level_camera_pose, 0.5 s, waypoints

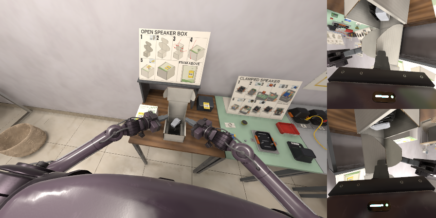R 138 535 334, -59 35 73, -78 0 -63, 0. L 13 534 354, 79 34 51, -54 0 84, 0. Base. Head 10 52. Camera 745, 0 79 61, 100 0 0
R534634334441535573422500437000 L503633339579534551446500584000 B500500500 E500500

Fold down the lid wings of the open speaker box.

R534649324446534577418500443000 L501648329576535556441500581000
